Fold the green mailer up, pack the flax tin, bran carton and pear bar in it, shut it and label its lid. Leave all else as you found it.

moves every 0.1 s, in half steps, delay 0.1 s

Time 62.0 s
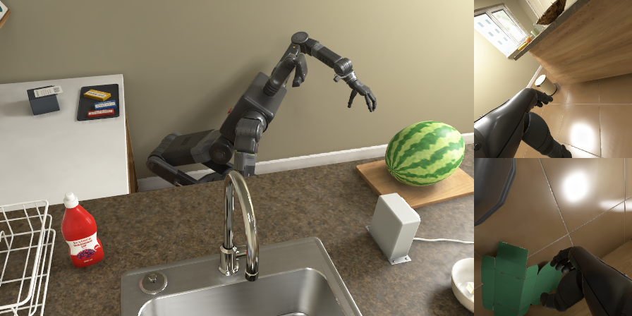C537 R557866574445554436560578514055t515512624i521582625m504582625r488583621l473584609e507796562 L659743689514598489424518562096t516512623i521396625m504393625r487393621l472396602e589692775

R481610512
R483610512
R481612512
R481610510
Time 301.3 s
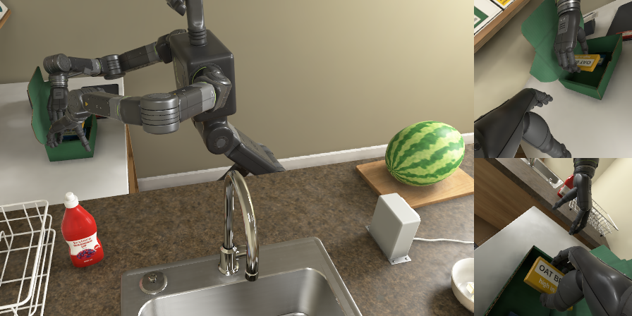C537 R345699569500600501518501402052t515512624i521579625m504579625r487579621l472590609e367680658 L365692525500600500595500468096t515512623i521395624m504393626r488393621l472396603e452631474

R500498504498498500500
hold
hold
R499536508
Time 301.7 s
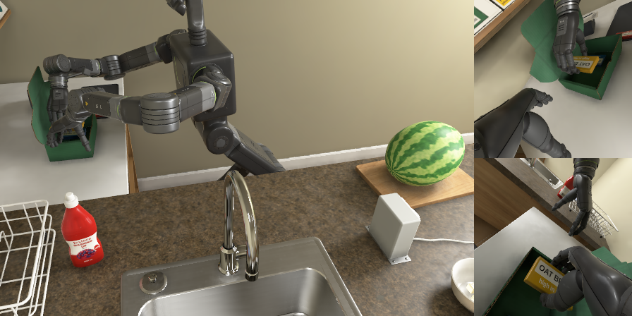C537 R345699569500600500519500402052t515512624i521579625m504579625r487579621l472590609e367680657 L365692525500600500595500468096t515512623i521395624m504393626r488393621l472396603e452631473

R499576514
R499604514
R499598508
R500576504
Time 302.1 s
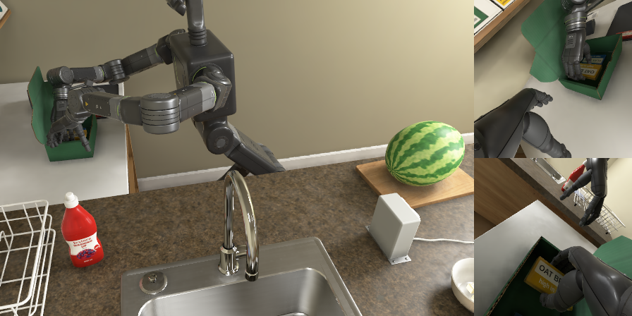C537 R345714571500600500519500402052t515512624i521579625m504579625r487579621l472590609e370686660 L365692525500600500595500468096t515512623i521395624m504393626r488393621l472396603e452631473

R502548502e509514505
R502520500
R502506502
hold
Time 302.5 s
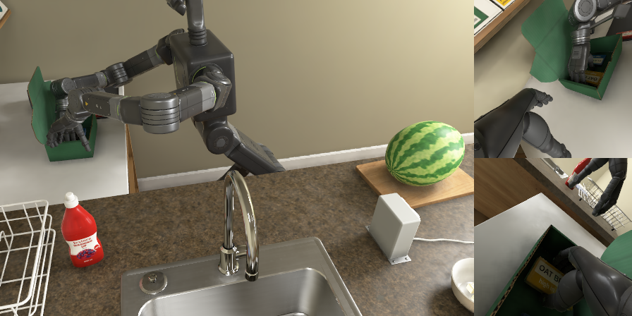C537 R345723571500600500519500402052t515512624i521579625m504579625r487579621l472590609e372690661 L365692525500600500595500468096t515512623i521395624m504393626r488393621l472396603e452631473

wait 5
R502496504
hold
hold
hold
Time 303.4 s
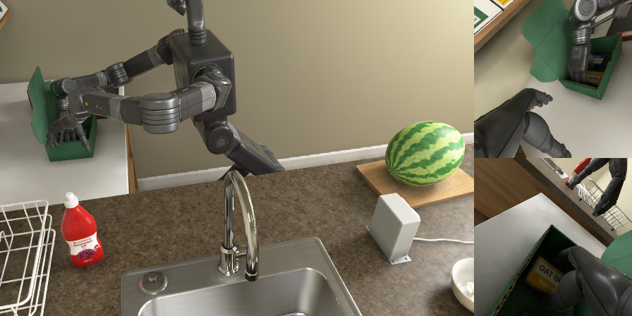C537 R345723571500600500519500402052t515512624i521579625m504579625r487579621l472590609e373690661 L365692525500600500595500468096t515512623i521395624m504393626r488393621l472396603e452631474

Rt500514498i499492499m500496499
Rt500505500i500497500m500499500r500499500
Rt500499500i500501500m500501500r500501500
Rt500499500i500501500m500502500r500502500l500501499
Rt500499500i500502500m500502500r500503500l500502499
Rt500498500i500502500m500502500r500503500l500504499
Rt500495500i500507500m500506500r500507500l499507497
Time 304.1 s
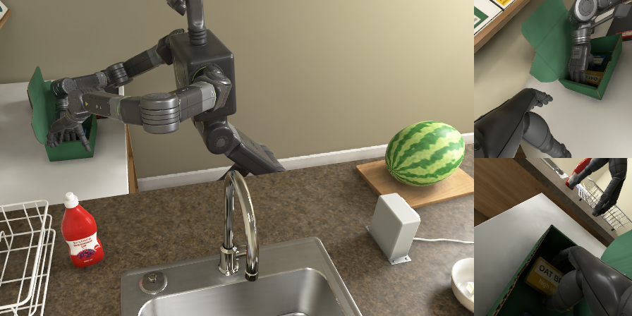C537 R345723571500600500519500402057t515509624i521581625m504581625r487581621l473589609e373690661 L365692525500600500595500468096t515512623i521395624m504393626r488393621l472396603e452631474

Rt500494500i500508500m500508500r500508500l499507497
Rt500497500m500506500
Rl501499501
R500492500m500502500l501496502
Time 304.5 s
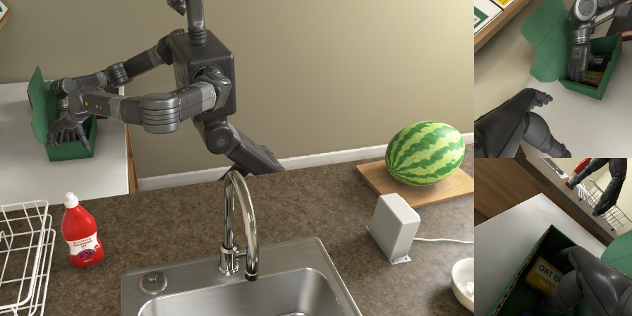C537 R345723571500600500519500402070t515504625i521589625m504588625r487589621l472596606e373690661 L365692525500600500595500468096t515512623i521395624m504393626r488393621l472396603e452631474

R500458500
R502418502l500497501
R501394508
R500396520
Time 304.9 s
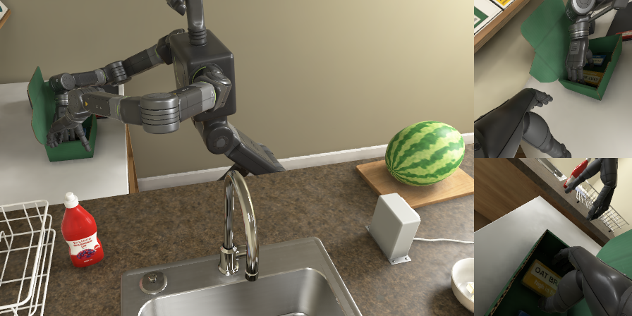C537 R345716571500600500519500402070t515504624i521589625m504590625r487590621l473592608e371687661 L365692525500600500595500468096t515512623i521395624m504393626r488393621l472396603e452631474

R492418547
R487442576
R481468598500502500500
R482486604l500499500
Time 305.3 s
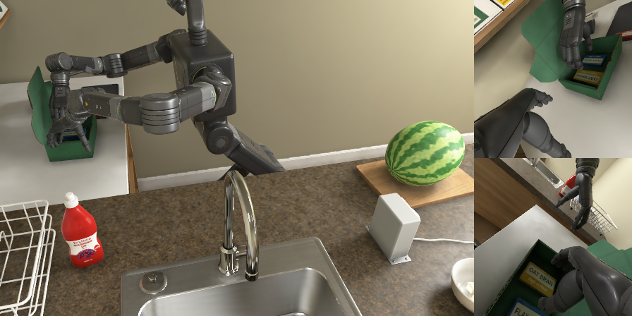C537 R343700579500600500519500402071t515504624i521589625m504590625r487590621l473592608e369680666 L365692525500600500595500468096t515512623i521395624m504393626r488393621l472396603e452631473

R482496608
R480498606l500501500
R480498606502502500500
R482498604
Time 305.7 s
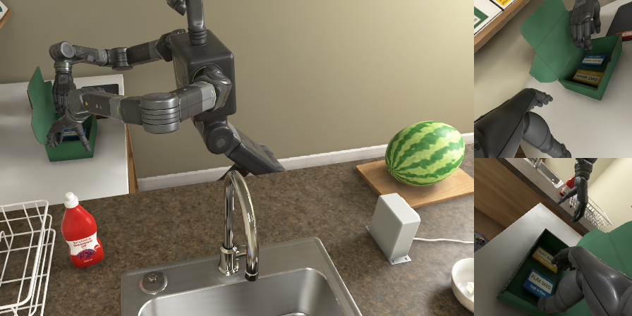C537 R339698600499600499518500402071t515504624i521589625m504590625r487590621l473591608e373679681 L365692525500600500595500468096t515512623i521395624m504393626r488393621l472396603e452631473

R482496606500502500500l500499500e529480568
R482496606
R482496608500502500500
R492498601
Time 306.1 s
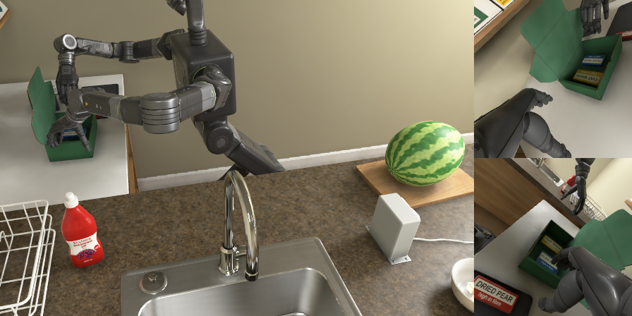C537 R335698621499600499517500401071t515504624i521589625m504590625r487590621l473591608e379676695 L365692525500600500595500468096t515512623i521395624m504393626r488393621l472396603e452631474

R523502576502500500500
R561506544502496500500
R589510506502494500500
R593510481500494500500
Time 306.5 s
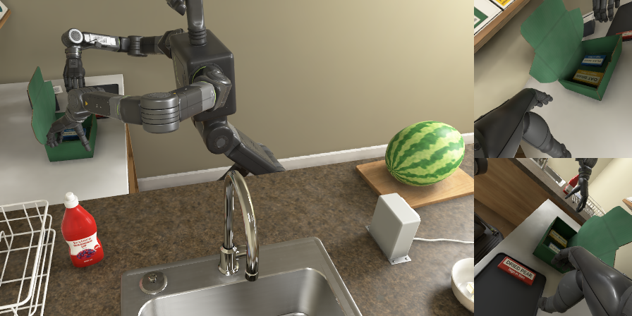C537 R339698636499600500517500401071t515504624i521589625m504590625r487590621l473591608e387673707 L364692525500600500595500468096t515512623i521395624m504393626r488393621l472396603e452631474

R564506478500496498500
R529500489500498498500
hold
hold
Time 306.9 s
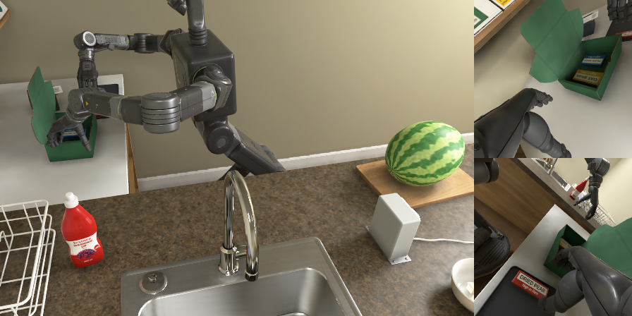C537 R352700634500600500520500402071t515504624i521589625m504590625r487590621l473591608e393672712 L365692525500600500595500468096t515512623i521395624m504393626r488393621l472396603e452631474

hold
R502498498
R502504500t500502500i500497500m500497500r500496500l500494501
R503538506500498500500t500505500i500495500m500495500r500494500l500491501
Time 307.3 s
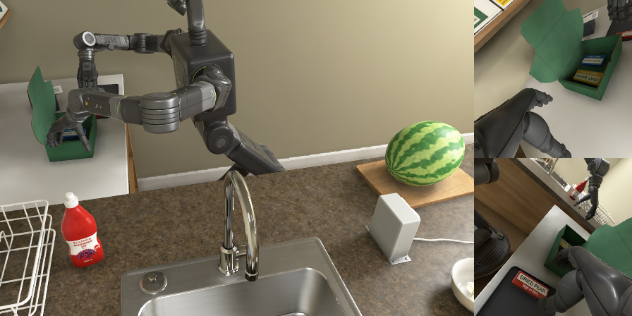C537 R351700634500600500520500402070t515504624i521589625m504590625r487590621l473591608e392672712 L365692525500600500595500468096t515512623i521395624m504393626r488393621l472396603e452631474

R503572514500496500500i500495500m500495500
R503586514t500504500i500495500m500495500r500495500
R501574512500498502500t500504500i500495500m500495500r500496500
R503562506t500504500m500496500e511508505
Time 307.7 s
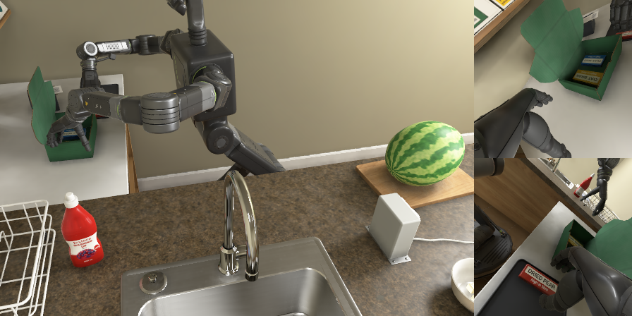C537 R352713636500600500522500402059t515509624i521583625m504584625r487583621l473582609e395675713 L365692525500600500595500468096t515512623i521395624m504393626r488393621l472396603e452631474

R502548502t500502500i500499500m500499500
R502530500t500508500i500496500m500498500
R502510500500500500500t500501500i500499500m500499500
R501498508
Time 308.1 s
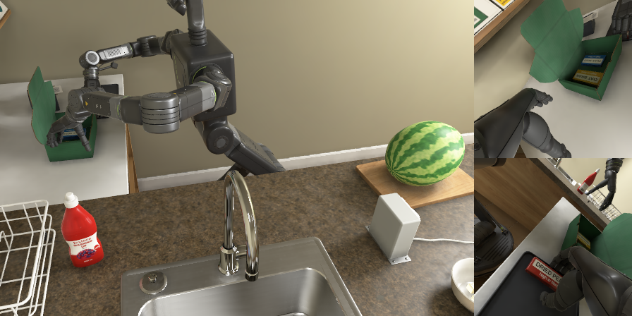C537 R352722636500600500522500402050t515515625i521579625m504580625r487581621l473582609e397676714 L365692525500600500595500468096t515512623i521395624m504393626r488393621l472396603e452631474

R498498516i500501500
R496500520t500499500
R498502518
R499504514
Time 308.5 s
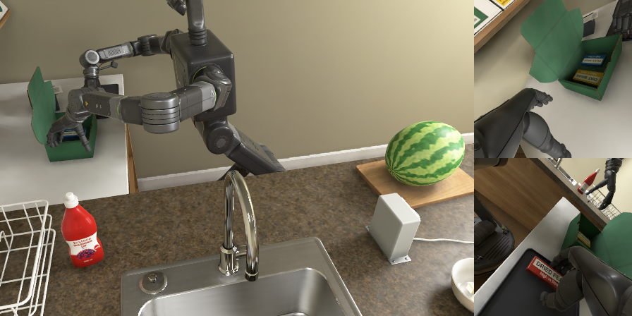C537 R351722639500600500522500402052t515513624i521580625m504580625r487581621l473582609e398676714 L365692525500600500595500468096t515512623i521395624m504393626r488393621l472396603e452631474

R499504510
hold
hold
R502498500
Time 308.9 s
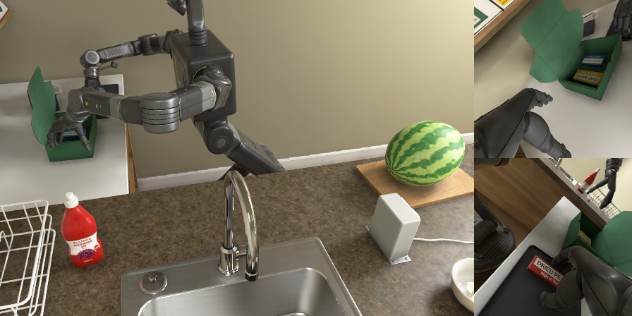C537 R350723641500600500522500402052t515513624i521580625m504580625r487581621l473582609e399675715 L365692525500600500595500468096t515512623i521395624m504393626r488393621l472396603e452631474

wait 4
R502498498
hold
hold
hold
Rt500505500i500495500m500495500r500495500l500495500
hold
Rt500505500i500495500m500495500r500495500l500495500
Rt500504500i500495500m500495500r500495500l500495500
Rt500504500i500495500m500495500r500495500l500495500
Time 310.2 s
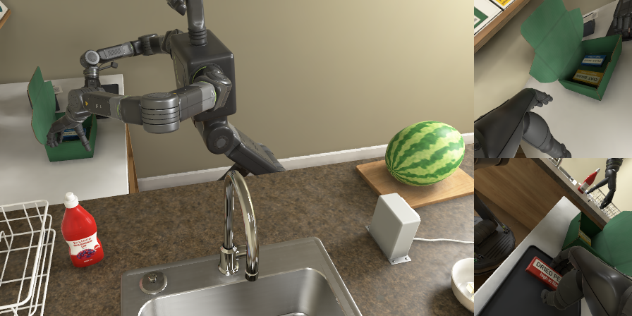C537 R350723641500600500522500402043t515518625i521576625m504575625r487576621l473577609e398675715 L365692525500600500595500468096t515512623i521395624m504393626r488393621l472396603e452631474

Rt500504500i500495500m500495500r500495500l500495500
Rt500505500i500495500m500495500r500496500l500495500
Rt500505500i500495500m500495500r500496500l500495500
Rt500503500i500499500m500499500r500494500l500495500
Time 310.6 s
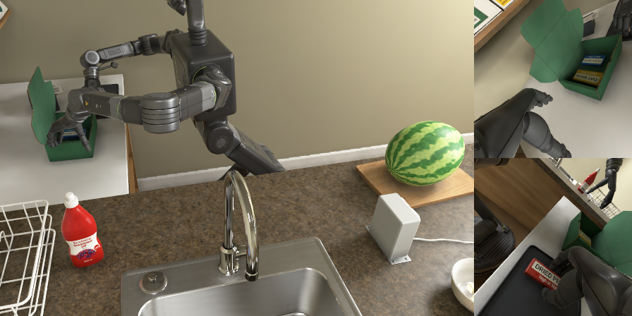C537 R350723641500600500522500402034t515521625i521570626m504570625r487570621l473571609e398675715 L365692525500600500595500468096t515512623i521395624m504393626r488393621l472396603e452631474

Rt500510498i500496499m500499499
Rt501517496i500493498m500497499r500499500
Rt501519495i500492497m500496498r500498499
Rt500519495i500489497m500494498l500499500
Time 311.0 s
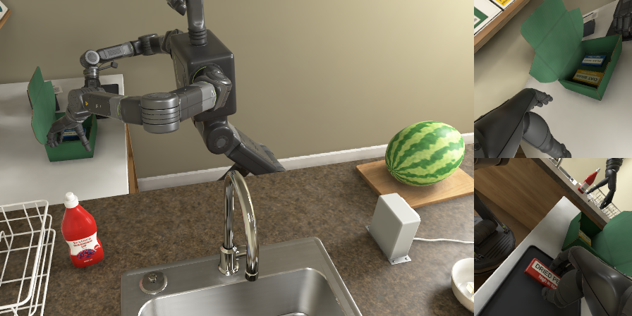C537 R350723641500600500522500402032t516522625i521569626m504569625r487567622l473566609e398675715 L365692525500600500595500468096t515512623i521395624m504393626r488393621l472396603e452631474

Rl500498500
hold
hold
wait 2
L502474502500496500500
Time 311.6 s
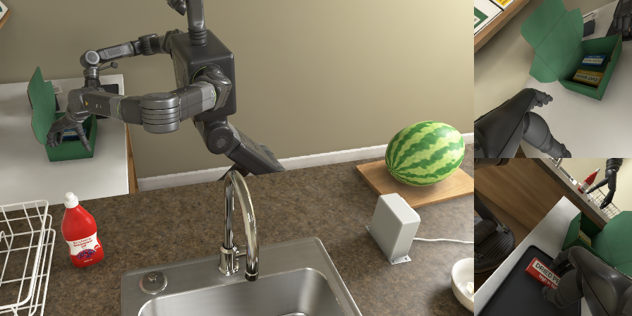C537 R350723641500600500522500402031t516523624i521569625m504569625r487567621l473564609e398675715 L365692525500600500595500468096t515512623i521395624m504393626r488393621l472396603e452631474

L501432508500488500500
L497396512500482500500
L496384516500480500500e498440522
L484392524500480500500
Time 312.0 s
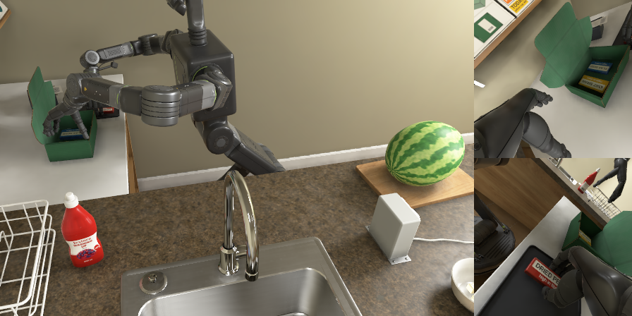C537 R350723641500600500522500402031t516523624i521569625m504568625r487567621l473564609e398675715 L364679527500600500597500476096t515512623i521395624m504393626r488393621l472396603e452626475

L463400534500480500500
R502480498 L440424544500482500500
R502446498 L421448552500486500500
R492418497 L409470557500490500500e417474574
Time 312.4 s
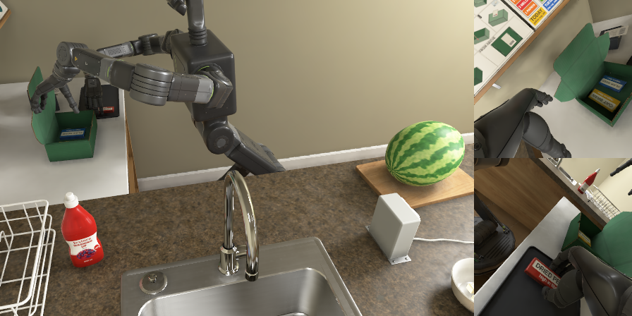C537 R351721641500600500522500402031t516523624i521569625m504568625r487567621l473564609e398675715 L355661534500600500599500489096t515512623i521395624m504393626r488393621l472396603e445616483

R477408494500502500500 L405482557500492500500e415484580
R454414484500506500500t498518496r501498499 L422488546500494502500e432492569
R431426474500510500500 L460496522
R429444449500510500500 L490498503
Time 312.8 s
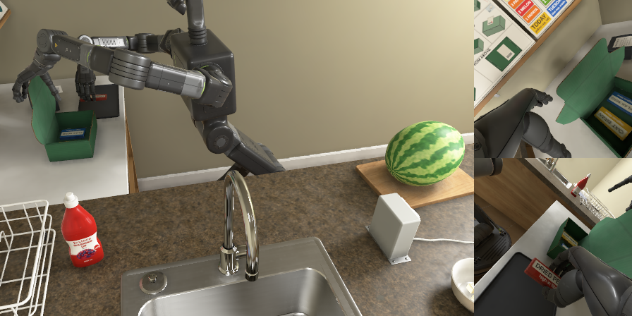C537 R344705640500600500520500402031t515523625i521569625m504568625r487568621l473564609e394673712 L338658544501600500600499494096t515512623i521395624m504393626r488393621l472396603e430612498

R444460419500510500500
R472478396
R493490386500504502500
R505500383500504502500t501519495i499490498r500498500
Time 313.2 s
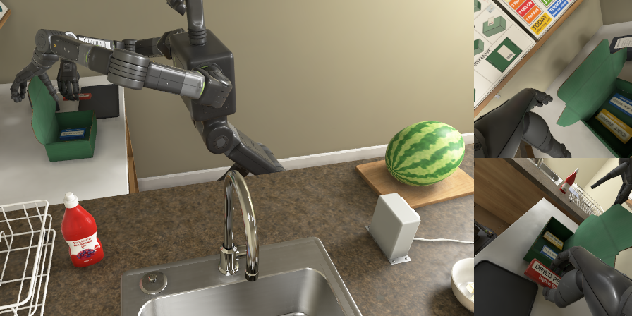C537 R334698623501600500514500401031t514522625i521568625m504568625r488568621l473564609e381676698 L338658544500600500600500494096t515512623i521395624m504393626r488393621l472396603e429612498

R511502382
R513502382500502500500
R513502382500502500500e468504421
R511502407
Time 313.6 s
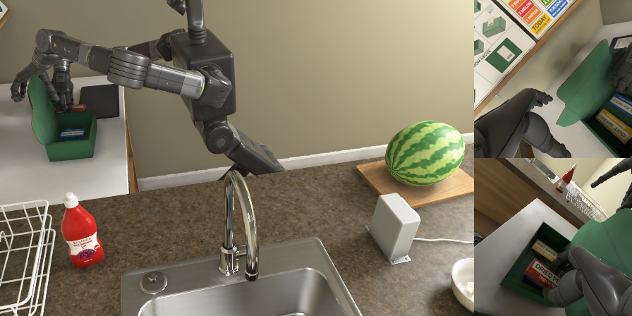C537 R335699600501600500512500401031t515523624i520569625m504569625r487568622l473564609e373679682 L338658544500600500600500494096t515512623i521395624m504393626r488393621l472396603e429612499

R507500449500502502500
hold
hold
hold
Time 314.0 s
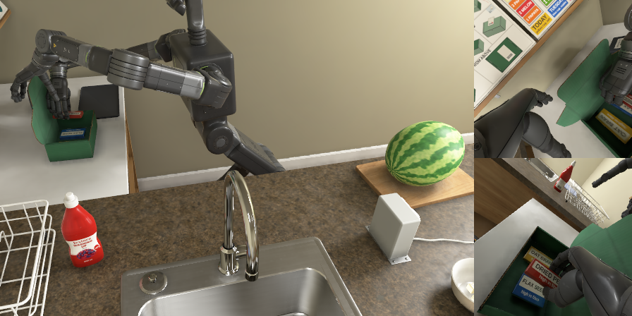C537 R336699591500600501511501401031t515523624i520569625m504569625r487568622l473564609e370679674 L338658544500600500600500494096t515512623i521395624m504393626r488393621l472396603e429612499

R502498500498500500500
hold
R502514502
R501544510
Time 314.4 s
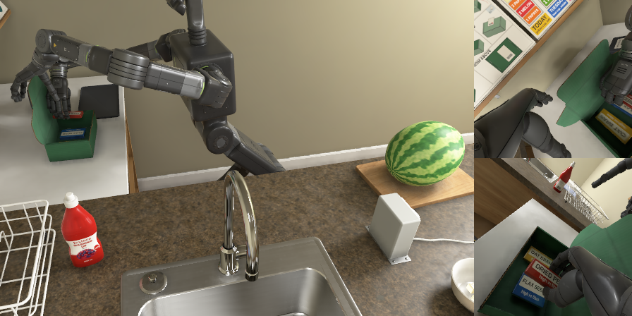C537 R336700591500600500511500401031t515523624i520569625m504569625r487568622l473564609e370679674 L338658544500600500600500494096t515512623i521395624m504393626r488393621l472396603e429612499

R501570512500498500500
R501582508
R500572502
R502552500
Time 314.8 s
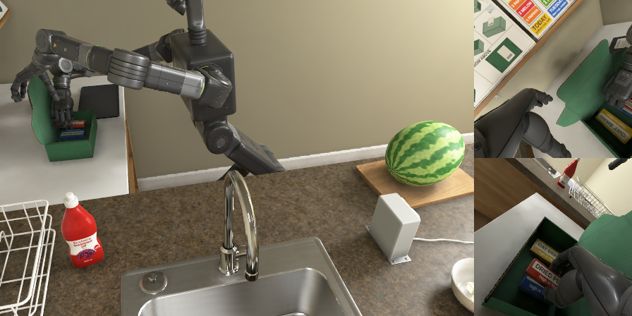C537 R336713593500600500512500401031t515523624i520569625m504569625r487568622l473564609e373684676 L338658544500600500600500494096t515512623i521395624m504393626r488393621l472396603e429612499

R502536500
R504532500
R504524500
R504522500
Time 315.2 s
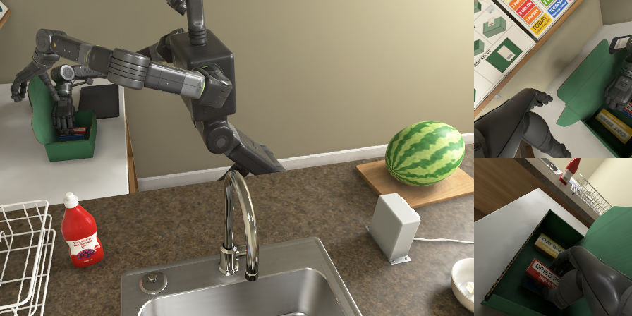C537 R336719593499600499512499401031t515523624i520569625m504568625r487568622l473564609e375688676 L338658544500600500600500494096t515512623i521395624m504393626r488393621l472396603e429612499

hold
hold
hold
L493498531
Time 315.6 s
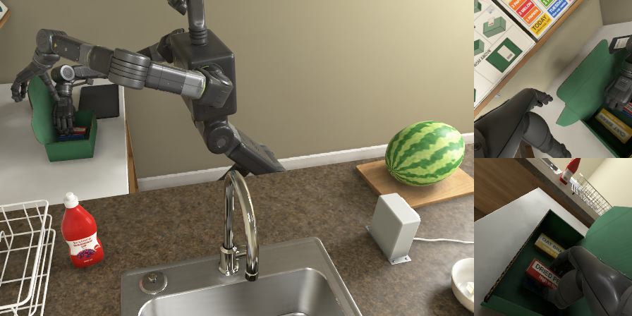C537 R336720593499600499512500401031t515522624i520568625m504568625r487568621l473564609e375688676 L338658544500600500600500494096t515512623i521395624m504393626r488393621l472396603e428612499

L488498563
L484500584
L482500584
L482500582500498500500e466490564
